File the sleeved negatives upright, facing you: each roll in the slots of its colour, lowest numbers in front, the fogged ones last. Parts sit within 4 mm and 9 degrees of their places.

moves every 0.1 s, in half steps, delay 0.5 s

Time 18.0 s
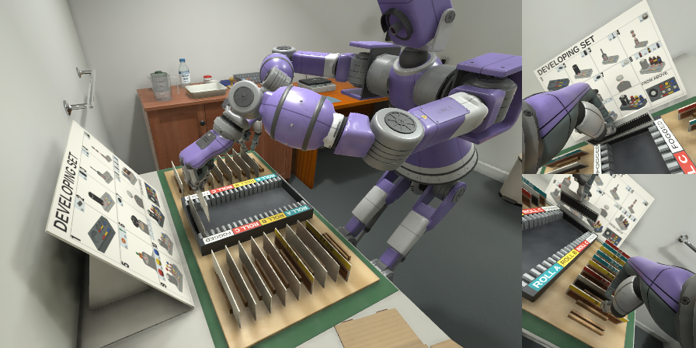C532 R491600453500600500411500455002t515535624i516559625m507544574r490540566e523547540 L465589382489599504583507555000t515459624i517448625m506455563r490458556e563556373

R500510500 L499536499
R500512500 L500532500
R500514500 L500528500
R500514500 L503522497
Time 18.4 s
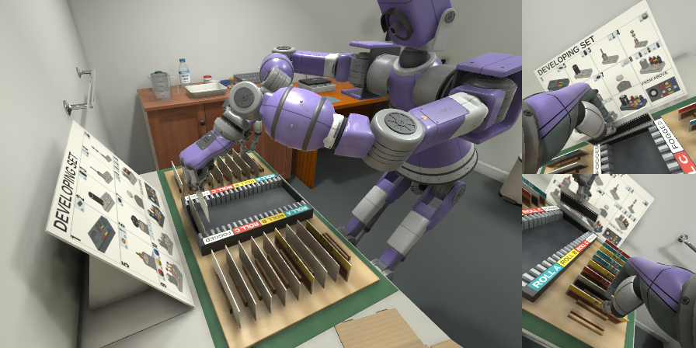C532 R491600453500600500411500455002t515535624i516559625m507544574r490540566e523548540 L465590382488599503583508555000t515459624i517448625m506455563r490458556e563557373

R500514500 L504518493
R500512500 L503518494
R500512500 L500518500499500499500
R500510500500502500500 L497518506493500496500
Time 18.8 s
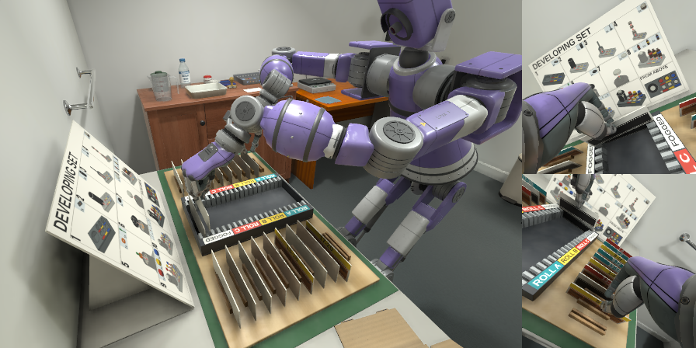C532 R491603453500600500411500455002t515535624i516559625m507544574r490540566e523549540 L465597382486599503582510556000t515459624i517448625m506455563r490457555e564562373

R500508500 L496518507488500495500
R500506500 L496516507488500495500
R500504500 L497512506493500496500
R500502500 L499506504
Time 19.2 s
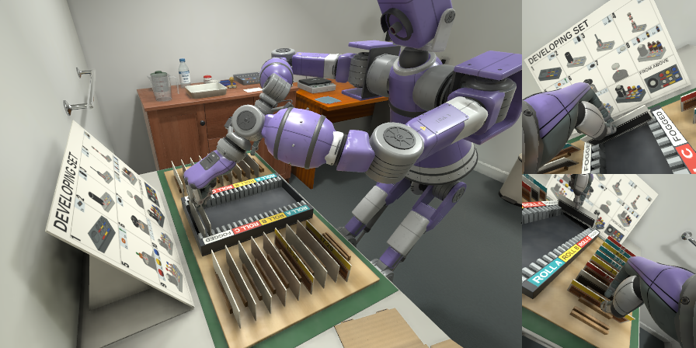C532 R491605453500600500411500455002t515535624i516559625m507544574r490540566e523550540 L465601381486599503582510556000t515459624i517448625m506455563r490457555e565564372

L499502501
hold
hold
Rt500502500i500498500 L500502500t501492497i501509497
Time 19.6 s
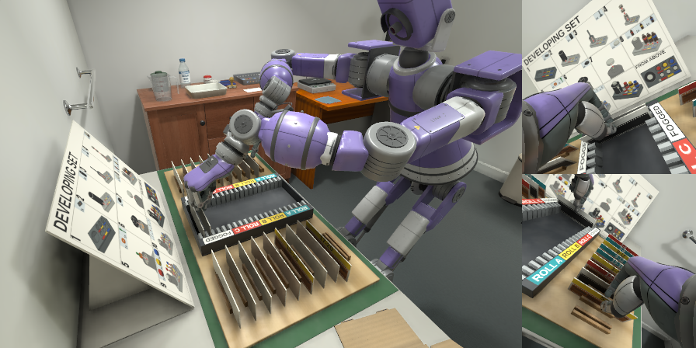C532 R491607453500600500410500456002t515535624i516559625m507544574r490540566e523550539 L465605382489599496583511555000t515459624i517448625m506455563r490457555e563564376

Rt500504500i500495500 L500504500t500497499i500503499
Rt500504500 Lt500501500i500499500
Rt500504500i501495500 Li500499500
Rt500504500i501495500 Lt501502500i500498500
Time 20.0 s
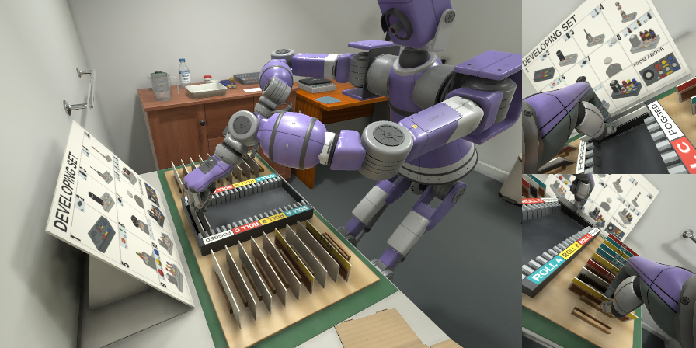C532 R491607453500600500410500456002t515535624i516559625m507544574r490540566e523550539 L465606382490599495583511555000t515459624i517448625m506455563r490457555e563564377

Rt500504500 Lt501502500i500498500
R500494500t500502499i500497499 L500494500t500505500i499495500m500500502r500501502
R500484500t501506497i501493497m500500498r500500499 L503488500t500504500i499495500r500501505
R500466500t501511495i502489495m500500497r500500497 L518476492500502500500m500501507r500503506
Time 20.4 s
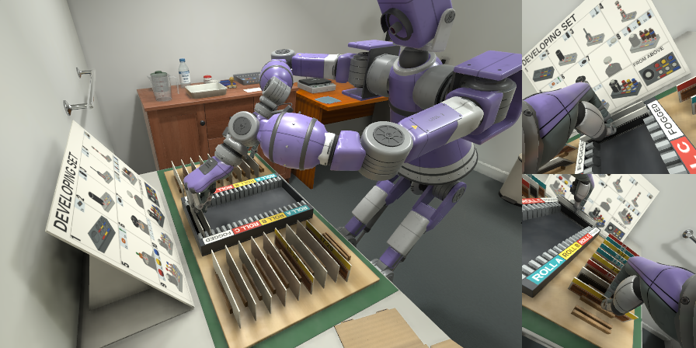C532 R491607453500600500410500456000t515538624i516555626m507544574r490540566e523550539 L465606382490599495583511555000t515461624i516446626m506455562r490457555e563565377

R500448500m500500497 L537468483m500501504r500502507e524490449
R501438499m500500497r500500497 L559470470500502497500m500501507r500501505e541492431
R501438496m500500497r500500497 L577478462501504496500m500500505r500500504e554500422
R505448480m500500497 L590490457503504494500m500500505e568508419
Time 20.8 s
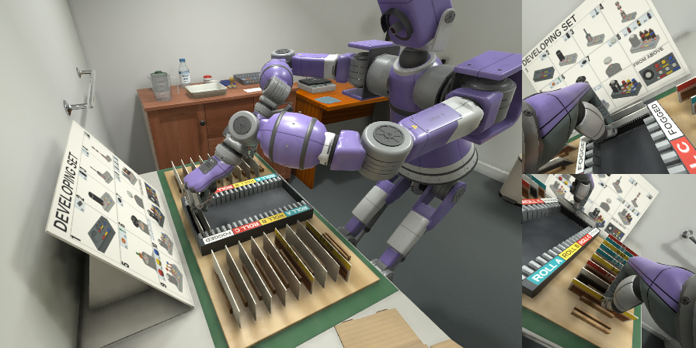C532 R491606453500600500410500456000t515539624i516553626m507544574r490540566e523550540 L465605382490599495583511555001t515465624i516443625m506455564r490458557e563564376

R508464459497502500500m500500497r500500497e480478463 L595500454503504494500e574510424
R512480433496504502500 L598504451503504494500e584510428
R518492414496506502500t502509497m500500497r500501497 L598504451504504496500e587506433
R522502401494506500500 L600506453503504494500
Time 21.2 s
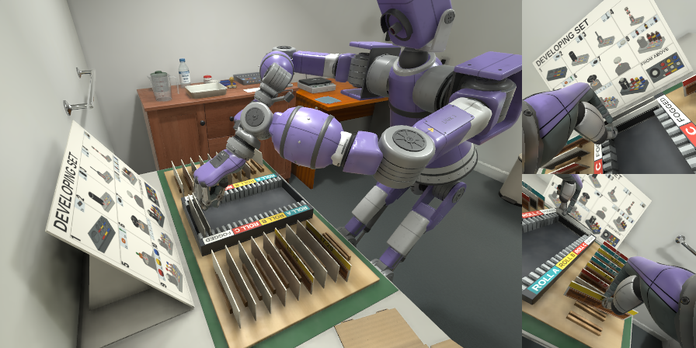C532 R491595453500600500410500456000t515541623i517552625m507544570r490540562e523547540 L474599378491599495584511554002t515466624i516440626m506457571r490460564e568563368

R523502394493506502500m500500497r500501498 L600506453503504494500
R523502388492506503500e473496389 L600504453503504494500
R523500391492508503500 L600504453503504494500
R522500398493506502500m500501499r500501499 L600504453503504494500
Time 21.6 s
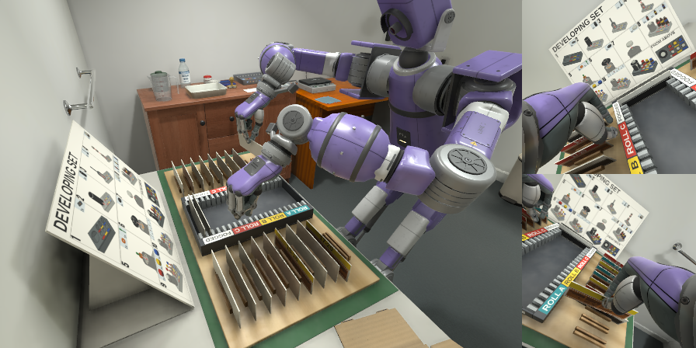C532 R494589440499600498409498458000t515541623i517552625m507544566r490541558e517542528 L497599367493600497586507551002t515466624i516440626m506456574r490460566e588565348

R520502410493506502500 L600506453503504494500
R514500431 L590504457503504497500
R509500454496502502500e503496452 L580502462503504497500
R505500480 L558502472
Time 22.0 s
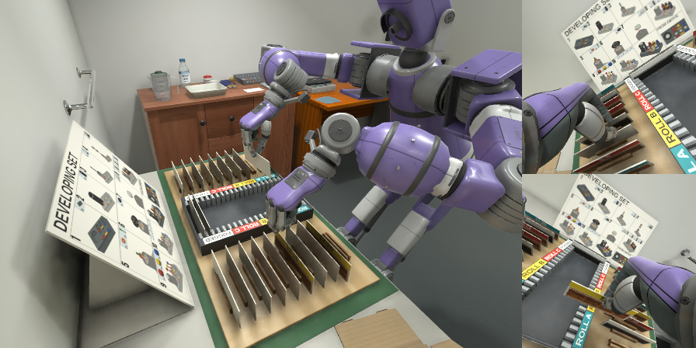C532 R498589420498600493408495462000t515541624i517552625m507544564r490542557e512542512 L515600358496600498587505549002t515466624i516440626m506456574r490460566e603565340

L539502481500502497500
R499500501 L519502491
hold
hold
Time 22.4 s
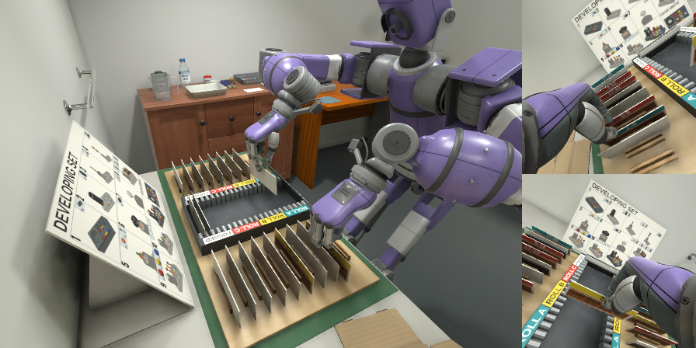C532 R502589403497599490406493466000t515541624i517552625m507545563r490543556e511543492 L535601349498600500589502546002t515466624i516440626m506456574r490460566e626562334

R500500500
R500502500
R500512500500502503500 L501500501500500503500
R500522500499504504500 L501504501497500506500
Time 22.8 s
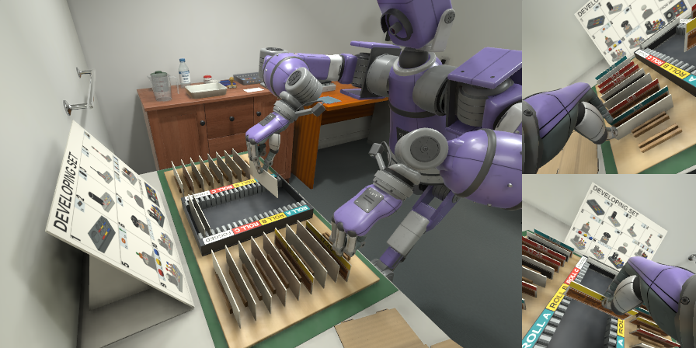C532 R502589401496599489406493466000t515541624i517552625m507545563r490543556e511542490 L542601345500600500589500545002t515466624i516440626m506456574r490460566e637559333

R500530500499504504500 L503506500495500509500
R500532500 L501510501495500509500
R500532500 L501512501497500506500
R500528500 L501514501499500504500
R499524504 L501514501
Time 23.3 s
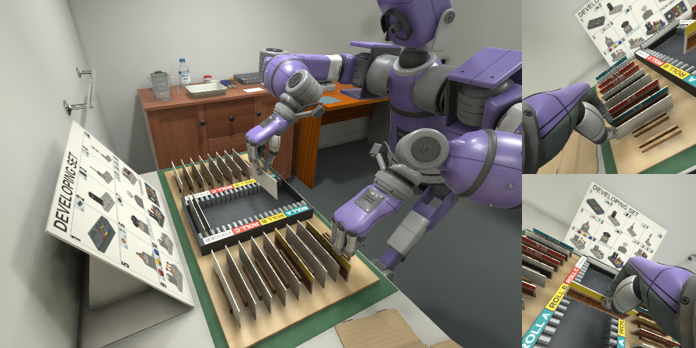C532 R502591401495599489406492467000t515541624i517552625m507545563r490543556e511543490 L542601345498600500589502545002t515466624i516440626m506456574r490460566e637559333

R497518506 L500514500
R496516504501502501500 L500512500
R500516500503502503500 L500512500
R504518496507500504500 L500512500
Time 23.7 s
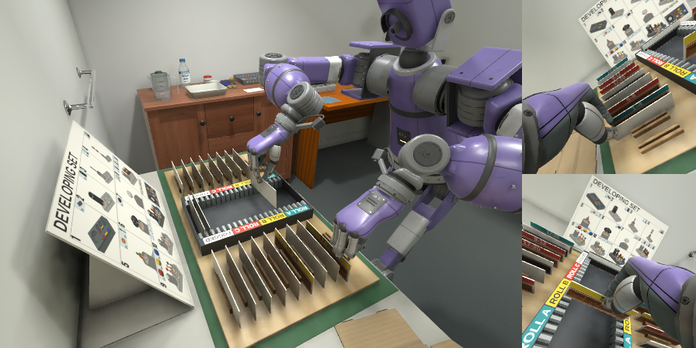C532 R502597401493599488406490468000t515541624i517552625m507545563r490543556e511547489 L542603345493600497589508545002t515466624i516440626m506456574r490460566e639560334

R504518493509500505500e503496476 L500510500
R504518493509500505500 L500506500
R503514494507500504500
L500502500
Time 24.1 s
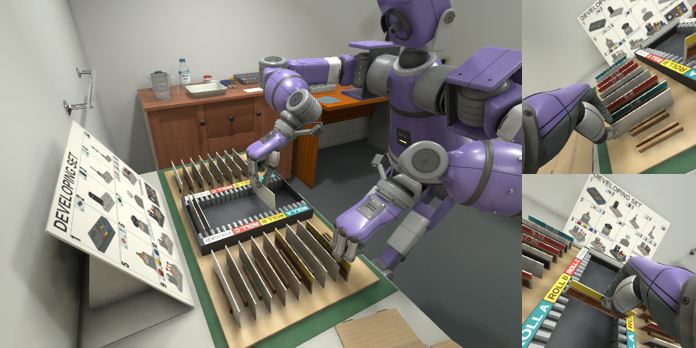C532 R501602402492599489406489469000t515540624i517552625m507545563r490543556e511550489 L543606346492600496589508545002t515466624i516440626m506456574r490460566e640561334

hold
hold
hold
R501502499t501505498i500495498 Lt500496500i501506500
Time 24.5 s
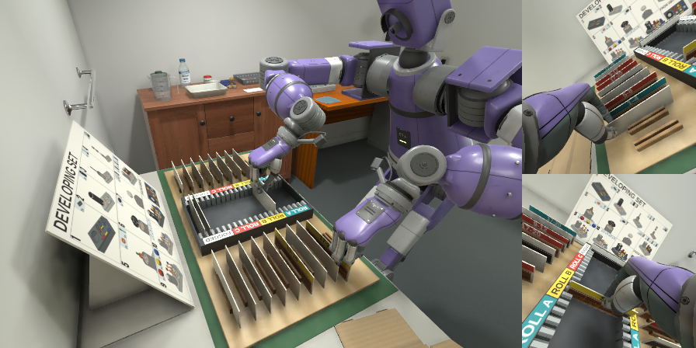C532 R502605401489599495406488468000t515540624i517552625m507545563r490543556e511549485 L543608346492600496589508545002t515466624i516440626m506456574r490460566e640561334

R501504499t501500500i500499500
Rt500499500i500501500 Lt500496500i501506500
Rt500499500i500502500 Lt500496500i501505499
Rt500498500i500502500
Rt500497500i500503500 Lt500500499
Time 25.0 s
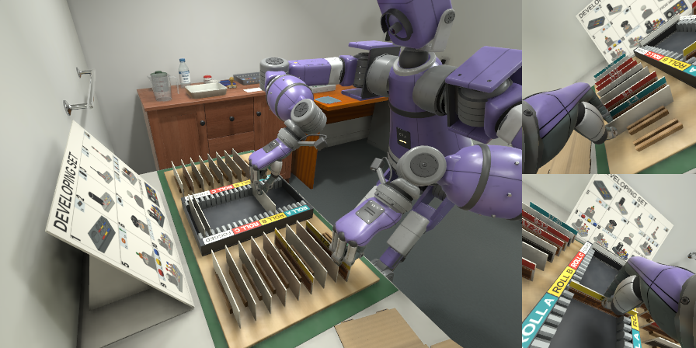C532 R502605401489599496406488468000t515540624i517552625m507545563r490543556e512550484 L543608346492600496589508545002t515466624i516440626m506456574r490460566e640561334

R500494500 Lt500495498i500506498m500500499r500500499
R500486500500498500500i499503500m500499505r500498504 L500498500t500491497i501510497m500500497r500500497
R500472500501494501500t500499500i499503500m500499504r500499505 L500492500t501489496i502511496
R501462501503488503500t500499500m500499507r500500507 L500484500i502511496m500500497r500500497
